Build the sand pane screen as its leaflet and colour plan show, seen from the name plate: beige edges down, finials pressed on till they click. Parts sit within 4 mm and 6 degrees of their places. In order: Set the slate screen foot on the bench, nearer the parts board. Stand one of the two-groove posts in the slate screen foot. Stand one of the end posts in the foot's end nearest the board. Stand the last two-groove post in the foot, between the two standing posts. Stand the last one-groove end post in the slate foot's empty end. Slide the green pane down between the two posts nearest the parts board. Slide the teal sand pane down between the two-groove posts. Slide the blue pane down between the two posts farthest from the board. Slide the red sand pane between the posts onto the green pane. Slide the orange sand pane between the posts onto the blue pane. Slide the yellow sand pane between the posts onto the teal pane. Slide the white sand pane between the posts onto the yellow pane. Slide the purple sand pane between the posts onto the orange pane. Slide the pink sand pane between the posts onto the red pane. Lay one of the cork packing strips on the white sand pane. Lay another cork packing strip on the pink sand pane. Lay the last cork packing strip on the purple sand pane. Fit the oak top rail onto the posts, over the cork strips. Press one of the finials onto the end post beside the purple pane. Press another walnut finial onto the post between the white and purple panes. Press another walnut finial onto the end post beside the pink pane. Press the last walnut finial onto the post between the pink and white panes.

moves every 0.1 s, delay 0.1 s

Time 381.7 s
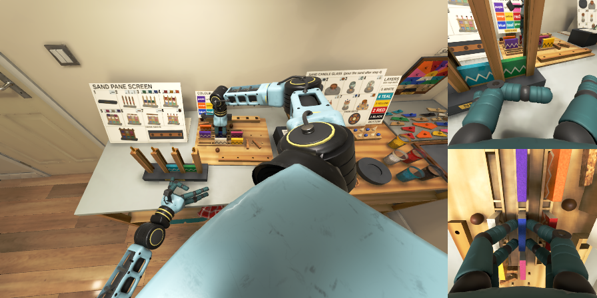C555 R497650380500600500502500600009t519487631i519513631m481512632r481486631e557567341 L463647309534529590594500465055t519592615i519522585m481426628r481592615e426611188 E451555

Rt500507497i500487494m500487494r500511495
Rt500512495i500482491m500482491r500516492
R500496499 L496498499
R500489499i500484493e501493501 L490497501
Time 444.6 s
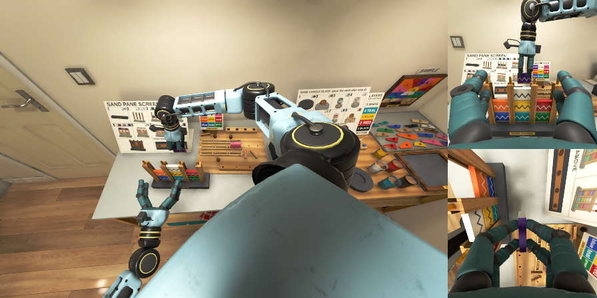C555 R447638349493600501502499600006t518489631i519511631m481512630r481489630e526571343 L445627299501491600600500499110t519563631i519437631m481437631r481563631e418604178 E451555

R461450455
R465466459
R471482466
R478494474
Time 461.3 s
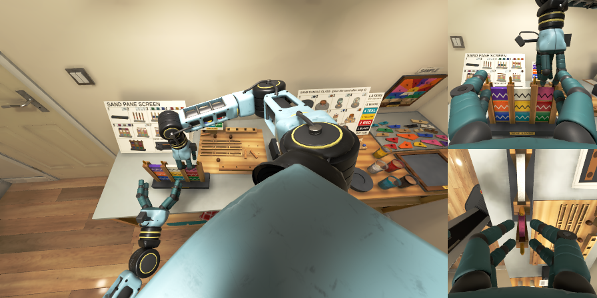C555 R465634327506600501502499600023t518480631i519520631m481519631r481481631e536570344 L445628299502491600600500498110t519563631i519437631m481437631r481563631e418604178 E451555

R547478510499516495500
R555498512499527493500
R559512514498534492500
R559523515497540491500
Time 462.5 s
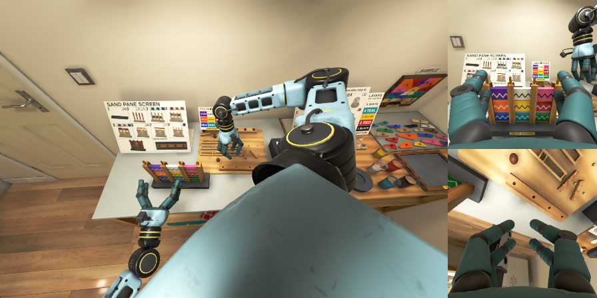C555 R511643343515595473587500550023t518480631i519520631m481519631r481481631e570559337 L445628299502491600600500498110t519563631i519437631m481437631r481563631e418604178 E451555

R546546540493536498500
R541553536495527499500
R534556529498517499500
R525552520500509499500
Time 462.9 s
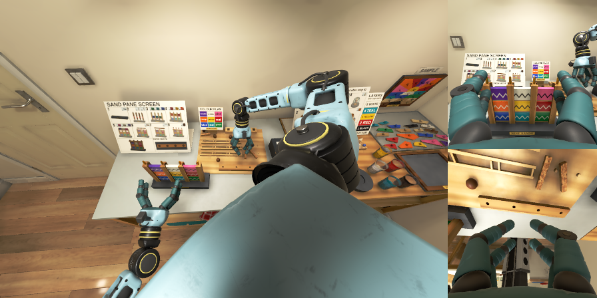C555 R525657356504591460599500511023t518480631i519520631m481519631r481481631e570562337 L445628299502492600600500498110t519563631i519437631m481437631r481563631e417604178 E451555

R517543514
R511531508
R507521505
R504513502
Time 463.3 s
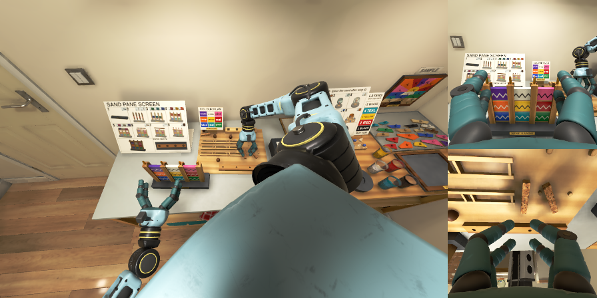C555 R532672361501591458600500502023t518480631i519520631m481519631r481481631e564570337 L445628299501492600600500499110t519563631i519437631m481437631r481563631e417604178 E451555

R502508501
R501504500
hold
R500500499
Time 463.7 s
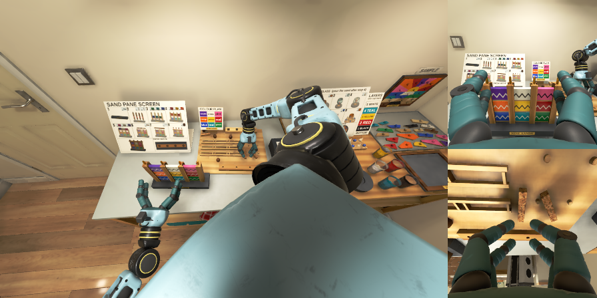C555 R533675363502591459600500503023t518480631i519520631m481519631r481481631e562573337 L445628299501492600600500499110t519563631i519437631m481437631r481563631e417604178 E451555

hold
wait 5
R499500497500503501500t500501500i500496499m500497500r500503500
R498503496500506501500t500505499i500490497m500491498r500509498
R498509493500507501500t500502499i500496498m500497499r500503499e497502501
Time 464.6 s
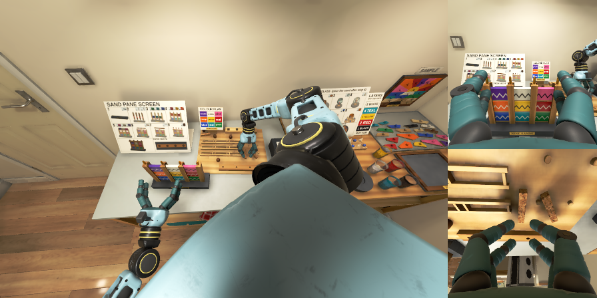C555 R533676362501591459600500502021t518481631i519518631m481518631r481482631e562573337 L445628299502491600600500498110t519563631i519437631m481437631r481563631e418604178 E451555

R498514491500506500500t500506498i500491497m500491497r500509497
R498515491500504500500t500499501i500505501m500504501r500496501
R499513492i500505502
hold
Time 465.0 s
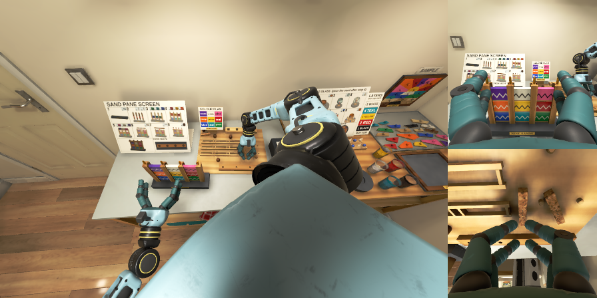C555 R532680360498591459600500496013t518484630i519513629m481514629r481486630e561574337 L445628299501491600600500499110t519563631i519437631m481437631r481563631e417604178 E451555

R500504497m500503501
hold
hold
hold
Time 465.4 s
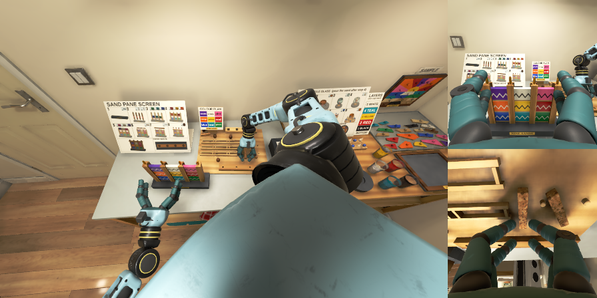C555 R532682360498591459600500495019t518483631i519517631m481518631r481482631e560575337 L445628299502491600600500499110t519563631i519437631m481437631r481563631e417604178 E451555

Rt500505500i500495500m500496500r500504500
hold
Rt500505500m500496500r500504500
Rt500504500i500495500m500496500r500504500
Rt501500500i500499500m500496500r500504500
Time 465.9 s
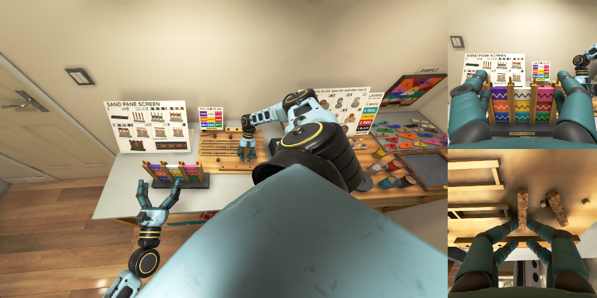C555 R532682360498591459600500495010t518487631i519514631m481514631r481486631e560575337 L445628299502491600600500498110t519563631i519437631m481437631r481563631e417604178 E451555

Rt500502499i500496498m500497499r500502499
R500498498t500507497i500490496m500492497r500508497
R500492498501500500500t500512495i500484492m500486493r500513493
R499484498501501500500t500512495i500483492m500486493r500514493
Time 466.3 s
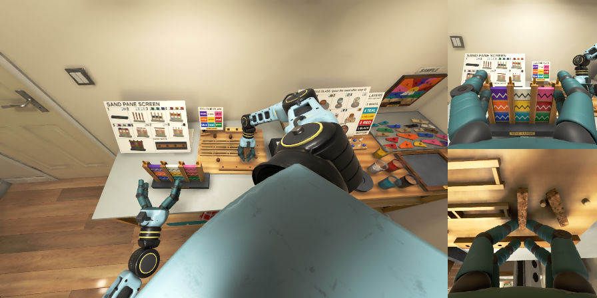C555 R532681360498591459600500495008t518488631i519512631m481508629r481491629e560575337 L445628299502491600600500498110t519563631i519437631m481437631r481563631e417604178 E451555

R493476496501503500500i500482492
R483472492500507500500
R466472487500513500500t500511495
R450474481499520500500
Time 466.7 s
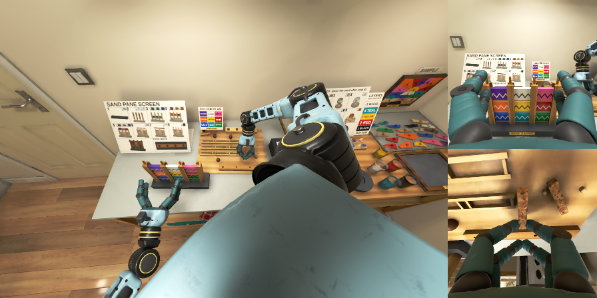C555 R529675359496592460600500491006t518489630i519512631m481506628r481494628e564571337 L445627299502491600600500498110t519563631i519437631m481437631r481563631e417604178 E451555

R438472477499525501500
R432468474499529501500
R431461473499531501500
R433455473499532501500
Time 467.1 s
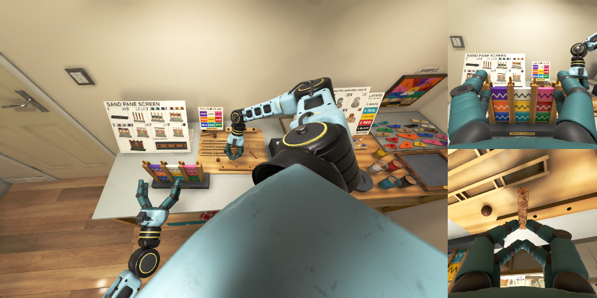C555 R510666352486592463594500465006t518489630i519512631m481506628r481494628e566567338 L445628299501491600600500499110t519563631i519437631m481437631r481563631e418604178 E451555

R436448474499532501500
R439443475499532501500
R440440477499532501500
R441440476499532501500
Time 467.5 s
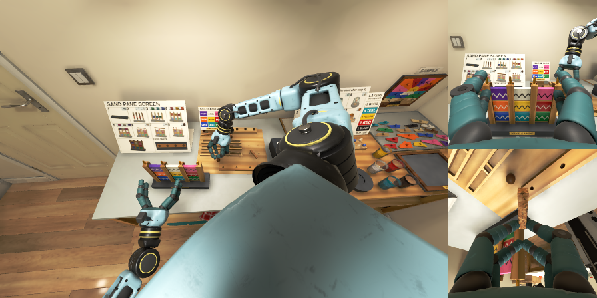C555 R490650345474592470576501435006t518489630i519512631m481506628r481494628e567563338 L445628299502491600600500498110t519563631i519437631m481437631r481563631e418604178 E451555

R439444476499533501500
R435449474499533500500
R430458473499533500500
R427466472500532501500e449512514
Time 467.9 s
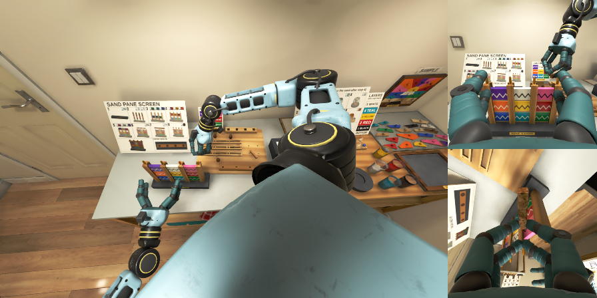C555 R470633338465592480549500413006t518489630i519512631m481506628r481494628e564562340 L445627299501491600600500499110t519563631i519437631m481437631r481563631e417604178 E451555

R427475472500531501500e441512513
R431481473500529501500
R442487477500525501500
R454493481500521501500
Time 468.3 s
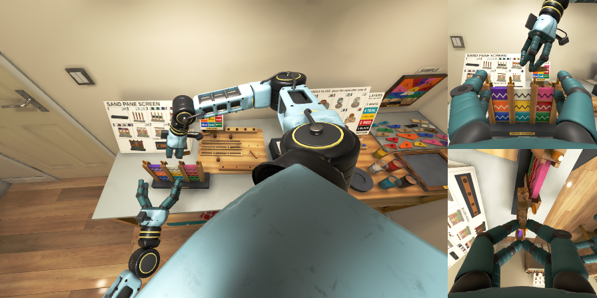C555 R447625330461592493518500402006t518489630i519512631m481506628r481494628e547565344 L445627299501491600600500499110t519563631i519437631m481437631r481563631e418604178 E451555

R470499487500515501500
R483504492500511501500
R493507496
R498507498500504501500
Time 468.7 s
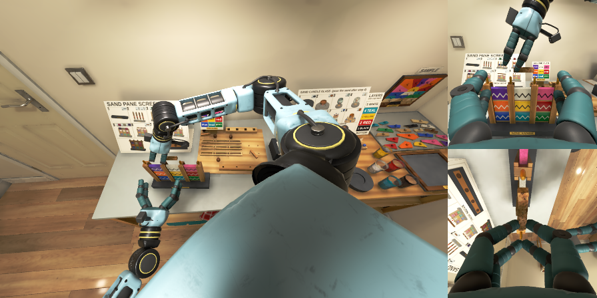C555 R437624327459591499502500400006t518489630i519512631m481506628r481494628e535568344 L445627299501491600600500499110t519563631i519437631m481437631r481563631e418604178 E451555

hold
hold
hold
hold
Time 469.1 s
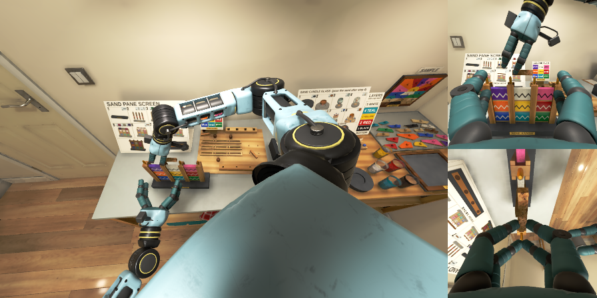C555 R437626327459591500499500400006t518489630i519512631m481506628r481494628e534569344 L445627299501491600600500499110t519563631i519437631m481437631r481563631e418604178 E451555

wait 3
R501500499
hold
hold
R501500500500500499500
R501502501
R501504501500499498500
R500506501
R500507500i501482492r500510496
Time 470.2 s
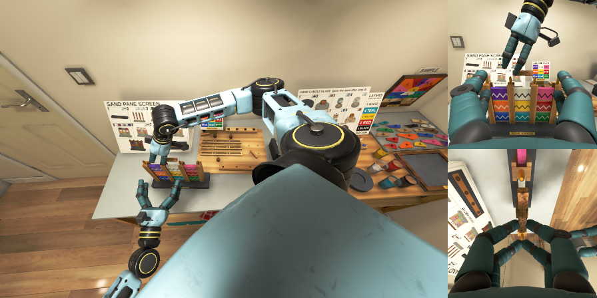C555 R437627327460592500499500400006t518489630i519512631m481506628r481494628e534569344 L445627299501491600600500499110t519563631i519437631m481437631r481563631e418604178 E451555

R500507500
R501507499
R501507499t500510496i501482492
R501507498i501482491
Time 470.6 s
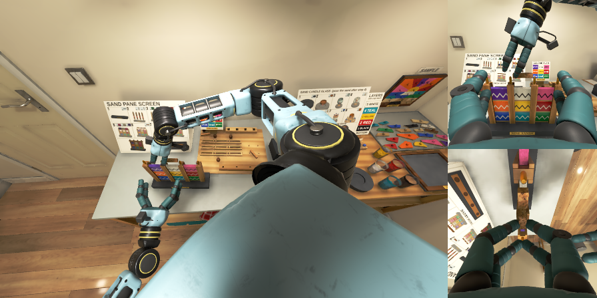C555 R437629328461592500500500400006t518489630i519512631m481506628r481494628e533570344 L445627299501491600600500499110t519563631i519437631m481437631r481563631e418604178 E451555

R501507499i501482491
R501507499i501482492
R501507499t500511496i501482492
R501507499i501482492
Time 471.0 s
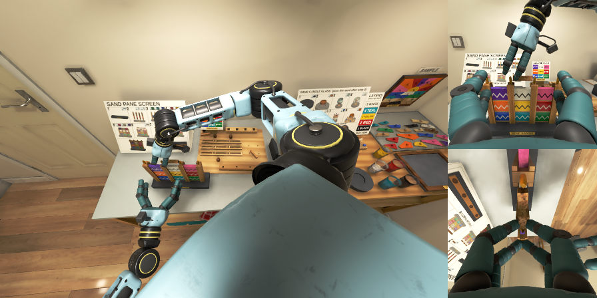C555 R437632327461592500500500400006t518489630i519512631m481506628r481494628e533571343 L445627299501491600600500499110t519563631i519437631m481437631r481563631e418604178 E451555

R501508499i501482491
R501508499i501482491
R500507499i501482491
R500507499i501482491
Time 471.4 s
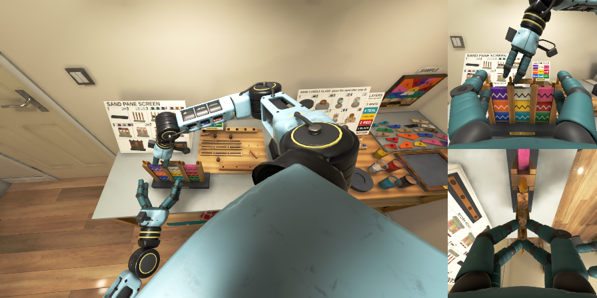C555 R437634327461592500500500400006t518489631i519512631m481506628r481494628e533572343 L445627299501491600600500499110t519563631i519437631m481437631r481563631e418604178 E451555

R501507499i501482491
R501507499i501482491
R501499499i501482491
Ri501482491
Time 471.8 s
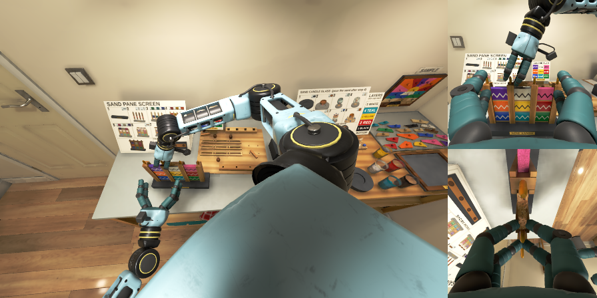C555 R437637327461592500500500400006t518489631i519512631m481506628r481494628e533573343 L445627299502491600600500499110t519563631i519437631m481437631r481563631e418604178 E451555

Ri501482491
Ri501482491
Ri501482491
Ri502482491
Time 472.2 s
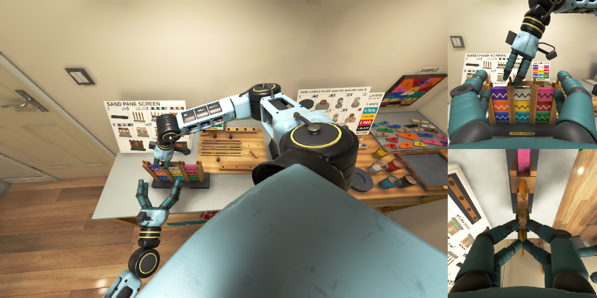C555 R437636327461592500500500400006t518489631i519512631m481506628r481494628e533573343 L445627299502491600600500498110t519563631i519437631m481437631r481563631e418604178 E451555

Ri502482491
R500496499i502482491
R501494499i502482491
R501493499i502482491
R501494499i502482491
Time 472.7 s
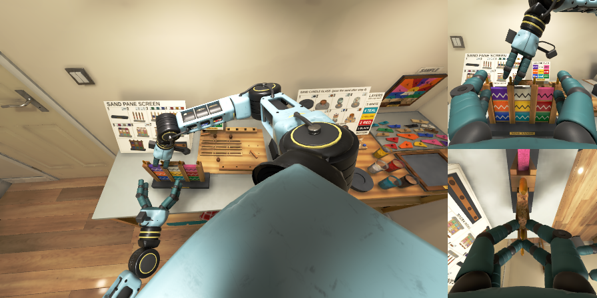C555 R437635327461592500500500400006t518489631i519512631m481506628r481494628e533573343 L445627299502491600600500498110t519563631i519437631m481437631r481563631e418604178 E451555

Ri502482491
Ri502482491
Ri502482491
Ri502482491
Ri502482491
Ri502482491
Ri502482491
R500500499501500500500i502482491
R500500499502500501500i502482491
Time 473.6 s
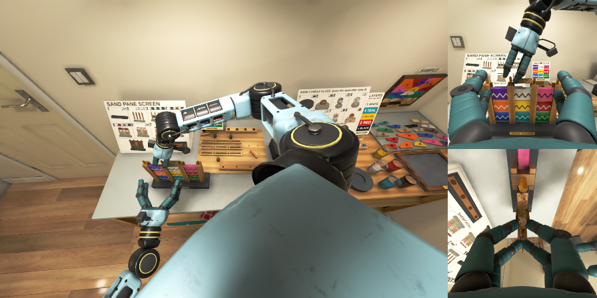C555 R437633327461592500500500400006t518489631i519512631m481506628r481494628e533572343 L445627299502491600600500498110t519563631i519437631m481437631r481563631e418604178 E451555

Ri502482491
R500500498503500502500i502482491
R500502499i502482491
R500504498i502482491
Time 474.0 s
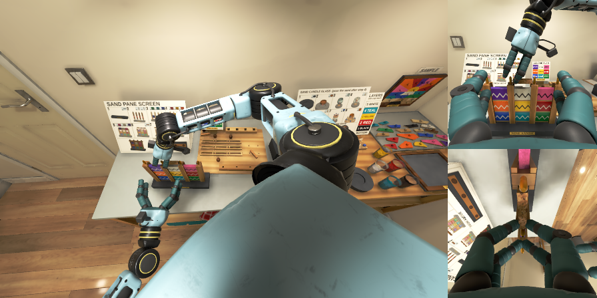C555 R437634327460592502500502400006t518489631i519512631m481506628r481494628e533572343 L445627299502491600600500498110t519563631i519437631m481437631r481563631e418604178 E451555

R500506499i502482491
R500506499i502482491
R501507499i502482491
R501507499i502482492
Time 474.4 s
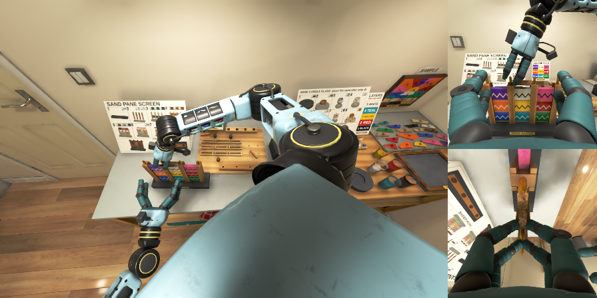C555 R437635327459591503500503400006t518489631i519512630m481506628r481494628e533573343 L445627299501491600600500499110t519563631i519437631m481437631r481563631e418604178 E451555

R501499499t500511495i502483492
Ri502483492
R499498500i502482492
Ri502482492
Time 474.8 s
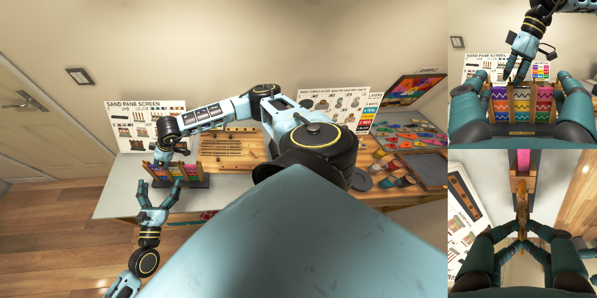C555 R436636327459591503500503400006t518489631i519512630m481506628r481494628e533573343 L445627299502491600600500499110t519563631i519437631m481437631r481563631e417604178 E451555

Ri502482492
Ri502482491
Ri502482491
R501497499i502482491
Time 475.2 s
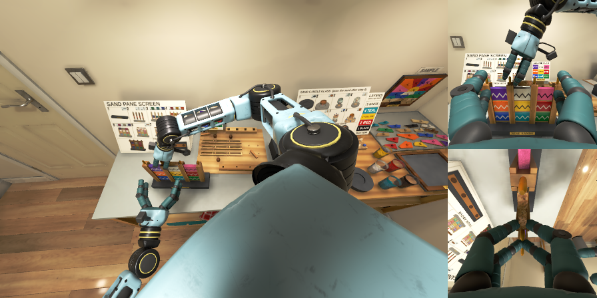C555 R437635327459591503500503400006t518489631i519512631m481506628r481494628e533573343 L445627299502491600600500498110t519563631i519437631m481437631r481563631e418604178 E451555

R501495499i502482491
R501493499i502482491
R501494499i502482491
Ri502482491
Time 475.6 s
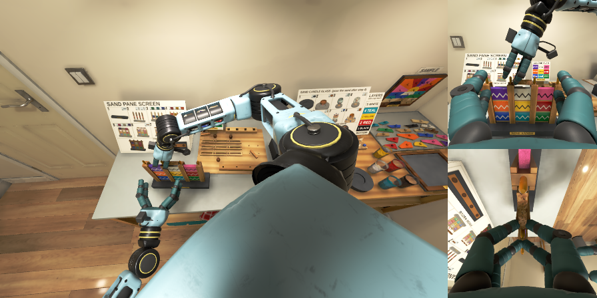C555 R437634327459591503500503400006t518489631i519512631m481506628r481494628e533573343 L445627299502491600600500498110t519563631i519437631m481437631r481563631e418604178 E451555

Ri502482492
Ri502482492
Ri502482491
Ri502482491
Ri502482491
R500499499501501500500i502482491
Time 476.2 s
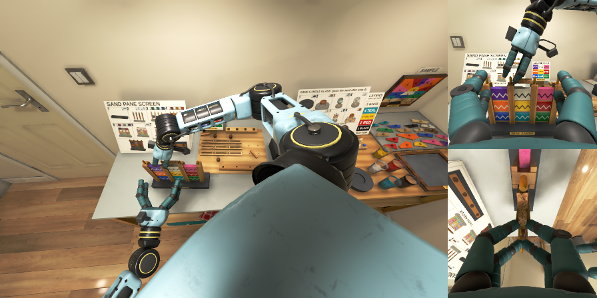C555 R437633327459591503500503400006t518489631i519512631m481506628r481494628e533573343 L445627299502491600600500498110t519563631i519437631m481437631r481563631e418604178 E451555

R500499499502501500500i502482491
R500500498503500501500i502482491
R501502498i502482492
R501505498502500501500i502482492
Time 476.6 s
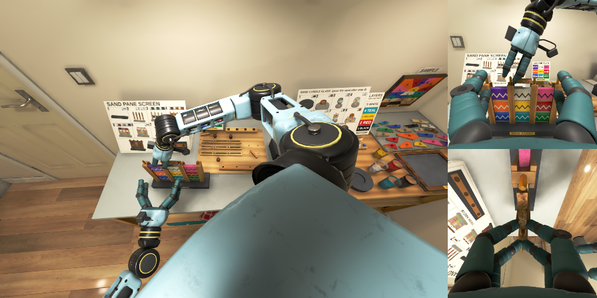C555 R437633327459591505500505400006t518489631i519512631m481506628r481494628e533573343 L445627299502491600600500498110t519563631i519437631m481437631r481563631e418604178 E451555

R501506499i502482491
R501507499i502482491
R500507499i502482491
R501507499i502482491
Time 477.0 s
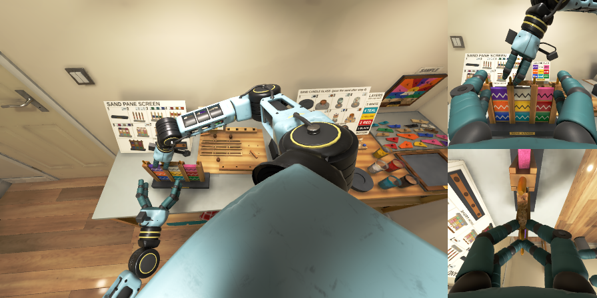C555 R437635327458591506499506400006t518489631i519512630m481506628r481494628e533573343 L445627299502491600600500499110t519563631i519437631m481437631r481563631e418604178 E451555

R501499499i502483492
Ri502484493
Ri502484493
Ri502483493
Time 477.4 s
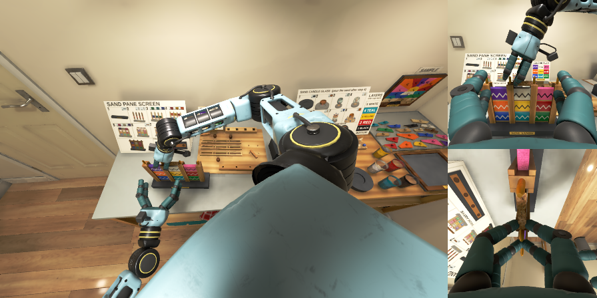C555 R437636327458591506499506400006t518489631i519511630m481506628r481494628e533574343 L445627299501491600600500499110t519563631i519437631m481437631r481563631e418604178 E451555

Ri502483492
Ri502483492
Rt500508497i502489495m500494497r500506497
Rt500502499i500497499m500499499r500501499
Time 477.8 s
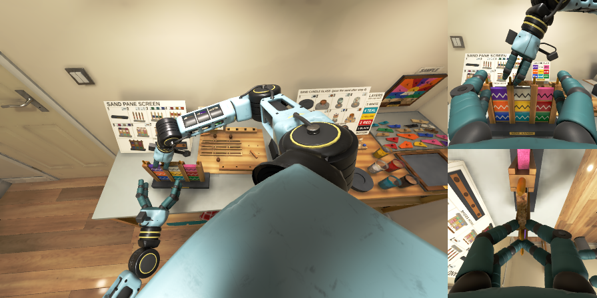C555 R437635327458591506499506400007t518489631i519511630m481506628r481494628e533574343 L445627299502491600600500498110t519563631i519437631m481437631r481563631e418604178 E451555

Rt500498500i500502500m500501500r500498500
Rt500496500i500503500m500503500r500496500
Rt500494500i500506500m500506501r500493501
Rt500494500i500507500m500508502r500492502
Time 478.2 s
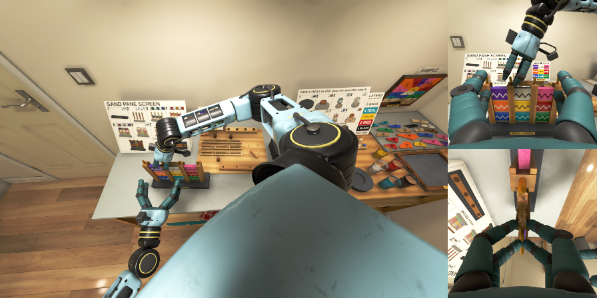C555 R437635327458591506499506400012t518486631i519514631m481508628r481491628e533574342 L445627299502491600600500498110t519563631i519437631m481437631r481563631e418604178 E451555

Rt500496500i500504500m500508502r500492502
Rm500507502r500494502
Rr500496501
Rm500503501
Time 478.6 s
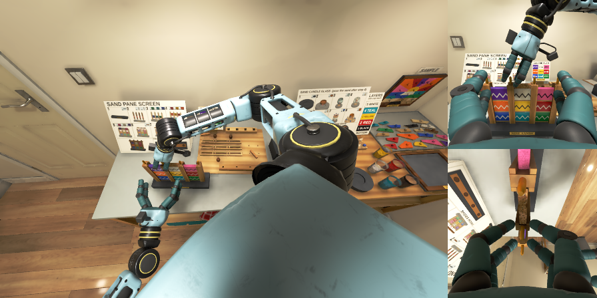C555 R437635327458591506499506400022t518481631i519519631m481516630r481483631e533574342 L445627299502491600600500498110t519563631i519437631m481437631r481563631e418604178 E451555

hold
Rr500499500
Rm500501500
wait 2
R500492499t500497500i500503500m500503500r500497500
R502484500500500499500m500503500
R512476503500503497500r500497500
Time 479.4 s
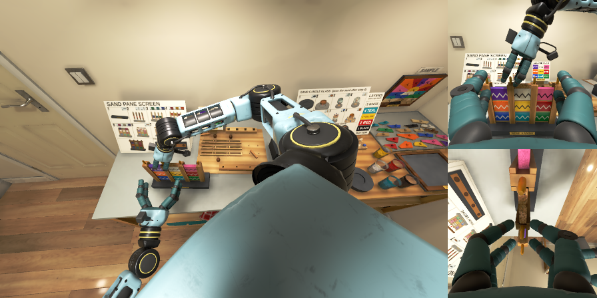C555 R437634327458591506499506400024t518479631i519520631m481520631r481480631e533574343 L445627299502491600600500498110t519563631i519437631m481437631r481563631e418604178 E451555

R525474508500506495500
R543477515499510492500
R559483522498514489500
R570490526497517486500
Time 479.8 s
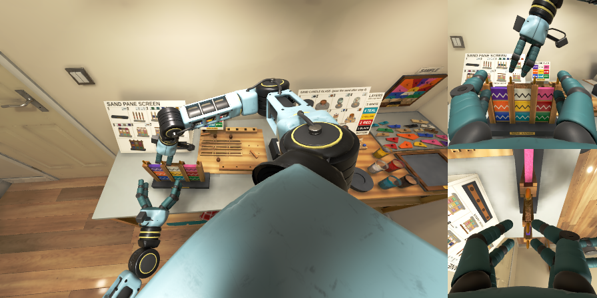C555 R445627330463593508493506400028t518478631i519522631m481522631r481478631e538570344 L445627299502491600600500498110t519563631i519437631m481437631r481563631e418604178 E451555

R576498529497518485500
R577507529496519484500
R576518529495519483500
R572529527494520483500
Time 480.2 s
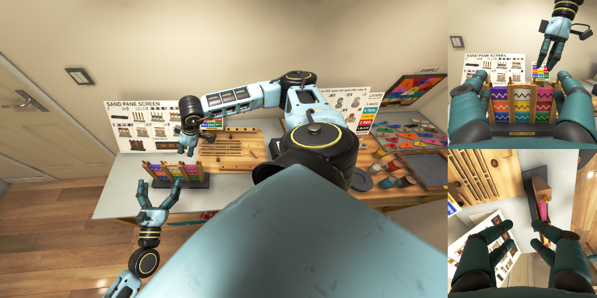C555 R468627339480597510474505403028t518478631i519522631m481522631r481478631e553564343 L445627299502491600600500498110t519563631i519437631m481437631r481563631e418604178 E451555

R567540526493520484500
R563549524492520485500
R559556523492519485500
R556559522492519486500e504506497
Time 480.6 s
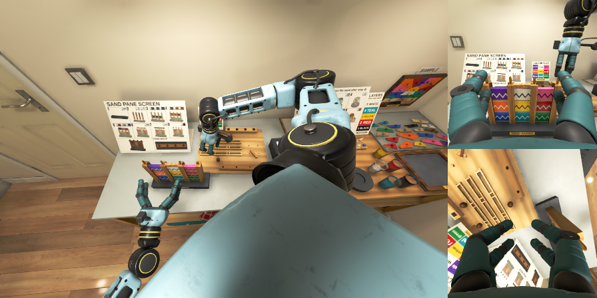C555 R489640348498600504455503411028t518478631i519522631m481522631r481478631e563562340 L445627299502491600600500498110t519563631i519437631m481437631r481563631e418604178 E451555

R555561521491519487500e498509499
R556558522491519488500
R560553523490519488500
R565545525490519488500
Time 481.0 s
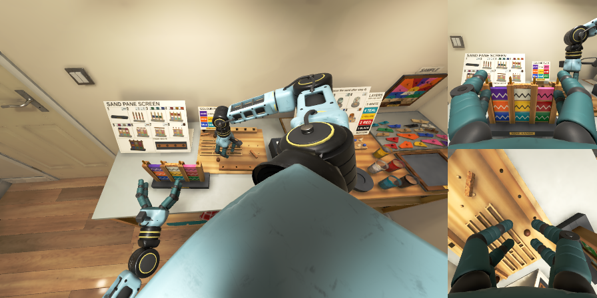C555 R507659354512599492438501422028t518478631i519522631m481522631r481478631e564564339 L445627299502492600600500498110t519563631i519437631m481437631r481563631e418604178 E451555

R569538527490519489500
R568529527490518491500
R565522526490516492500
R555515521492513494500
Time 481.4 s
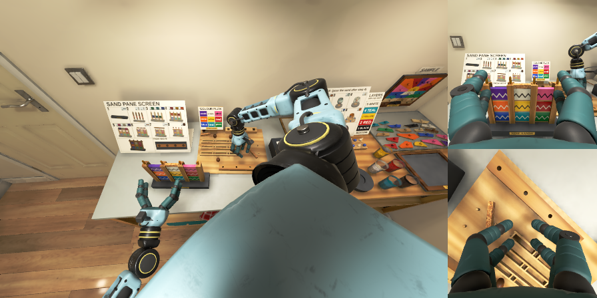C555 R528671363520595477423500436028t518478631i519522631m481522631r481478631e563568339 L445627299502492600600500498110t519563631i519437631m481437631r481563631e418604178 E451555

R543511516494510495500
R531507511496507496500
R521504507497505497500
R513502504
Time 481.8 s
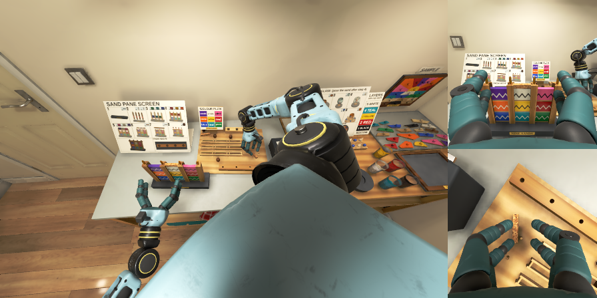C555 R542675368521592467417500445028t518478631i519522631m481522631r481478631e561571338 L445627299501492600600500499110t519563631i519437631m481437631r481563631e417604177 E451555

R508501502499502499500
hold
R502500500
hold
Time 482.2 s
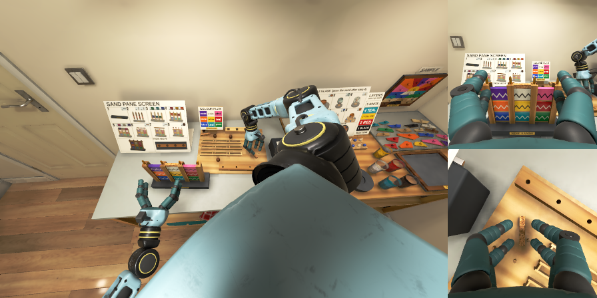C555 R545675369522591465415500447028t518478631i519522631m481522631r481478631e560573338 L445627299501491600600500499110t519563631i519437631m481437631r481563631e417604177 E451555

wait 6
R501503496
R502507494500501500500
R503512492
R503515492
